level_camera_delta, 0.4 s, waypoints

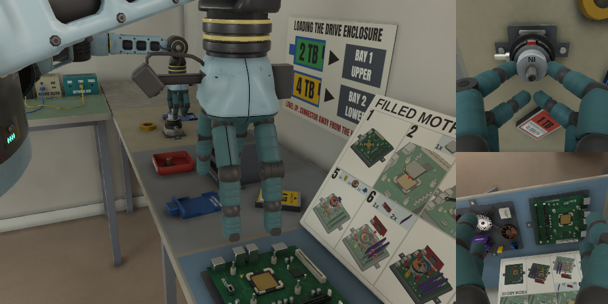R 8 175 335, 0 100 0, -25 0 97, 112, tips 19 -66 131, 19 66 131, -19 66 131, -19 -66 131. L -163 354 1220, -1 100 0, -37 0 93, 28, tips 18 22 131, 19 -22 131, -19 -9 128, -19 9 128. Base. Camera 1248, 1 38 93, 100 -2 0

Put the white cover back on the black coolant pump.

R500500500t500500500i500500500m500500500r500500500 L500501501500500500505t500504500i500497500m500495501r500506501 B500500500
